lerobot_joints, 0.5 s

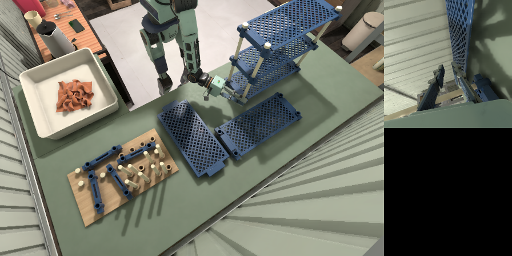R joints 22 75 4 94 -47 -69 95, 714 -24 893, 89 41 -18, -17 -7 -98, 24. Torso joints 446. Base. Camera 976 -564 1738, -32 26 -91, 61 79 1
{"j1.pos": 21.6, "j2.pos": 75.1, "j3.pos": 4.5, "j4.pos": 94.3, "j5.pos": -46.7, "j6.pos": -69.2, "j7.pos": 95.3, "grip.pos": 17, "t1.pos": 445.8, "forward.pos": 0.0, "left.pos": 0.0, "turn_left.pos": 0.0}

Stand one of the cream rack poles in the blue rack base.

{"j1.pos": 21.5, "j2.pos": 75.2, "j3.pos": 4.5, "j4.pos": 94.0, "j5.pos": -46.7, "j6.pos": -68.9, "j7.pos": 95.5, "grip.pos": 17, "t1.pos": 445.7, "forward.pos": 20.1, "left.pos": 0.5, "turn_left.pos": -0.8}
